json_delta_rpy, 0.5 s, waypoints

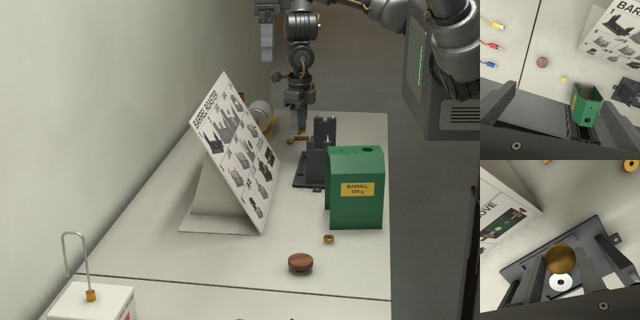R 409 -203 115, 1 0 -100, -43 -90 0, 38. L 474 306 459, 0 0 -100, 0 -100 0, 110. Base. Camera 422 1604 754, 8 -92 -38, -100 -8 -3

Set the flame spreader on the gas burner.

{"right": {"position": {"x": -63.3, "y": 48.2, "z": -34.6}, "rotation": {"roll": 0.4, "pitch": 0.2, "yaw": 18.0}, "grip": 0.31}, "left": {"position": {"x": 0.2, "y": 0.4, "z": -0.2}}}
